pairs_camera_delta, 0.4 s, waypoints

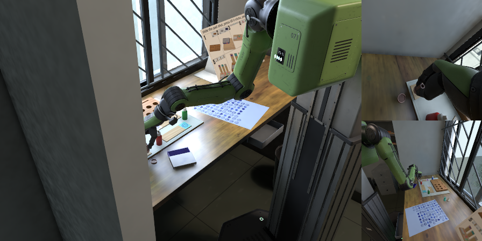R -126 93 1184, -1 82 57, -100 -3 2, 4, tips 15 37 124, 25 57 126, 6 55 125, -10 43 56. Base. Camera 1552, -2 -82 -57

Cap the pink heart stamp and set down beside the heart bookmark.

position x=+25 y=+11 z=-22 rotation rx=-0.1 ry=-4.7 rz=-3.2 grip=-4 thumb thumb_x=+5 thumb_y=+18 thumb_z=-7 index index_x=-4 index_y=-14 index_z=-6 middle middle_x=+1 middle_y=-5 middle_z=-2 ring ring_x=+0 ring_y=-1 ring_z=+0 | base forward=+0 left=+0 turn_left=+0.0
